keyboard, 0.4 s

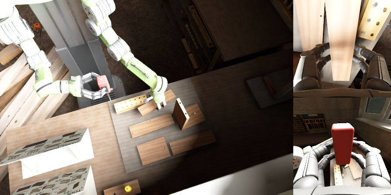R -222 952 455, 98 17 12, 12 0 -99, 35, tips 19 -25 146, 18 26 146, -18 27 146, -18 -24 146. L 37 1303 507, -1 100 -1, -51 0 86, 53, tips 19 34 146, 18 -35 146, -18 -35 146, -18 34 146. Base. Camera 2208, -2 92 38, 100 2 0

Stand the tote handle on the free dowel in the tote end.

R> x15 L> a9 r96 w2 k2 q1 j4 x15
